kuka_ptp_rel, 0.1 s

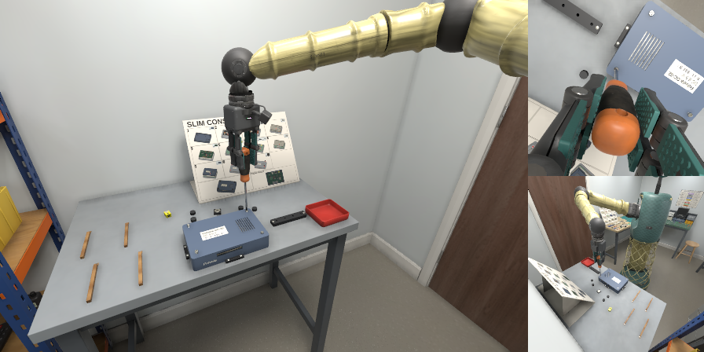R joints 116 52 59 98 104 78 -130, 767 -339 217, -1 -1 -100, 17 99 -1, 31. Torso joints 665. Base. Camera 329 110 472, 57 -70 -44, -77 -63 1

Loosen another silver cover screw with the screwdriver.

PTP_REL {A1 -0.34, A2 0.08, A3 0.54, A4 0.19, A5 -0.26, A6 0.19, A7 -10.52}
GRIP(21.6)
